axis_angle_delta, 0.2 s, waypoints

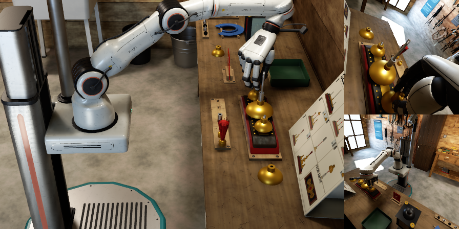R 671 76 126, 0 0 -100, -71 -70 0, 15, tips 22 48 176, 34 84 178, 8 85 177, -14 61 79, -31 59 72. Base. Camera 325 -1452 1040, 1 82 -57, 100 -2 -1

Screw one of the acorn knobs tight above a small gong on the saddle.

position: -0.1 0.0 0.0; rotation: 0.21 0.18 0.96 1.1; gripper: 0.1; thumb: 0.0 0.4 -0.1; index: -0.1 -0.2 0.0; middle: 0.0 -0.1 0.0; ring: 0.0 0.0 0.0; little: 0.1 0.0 0.0
base: 0.0 0.0 0.0
